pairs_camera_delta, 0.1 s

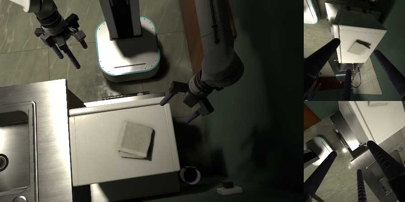R -274 -160 862, 17 52 84, 38 75 -54, 90. L 89 15 810, -36 42 84, 48 85 -21, 99. Camera 2038, 1 -24 -97

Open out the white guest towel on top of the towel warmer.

R: position x=-5 y=+29 z=+5 rotation rx=-0.5 ry=+12.5 rz=+12.9 | L: position x=-37 y=+35 z=+9 rotation rx=-10.5 ry=+2.4 rz=+13.8
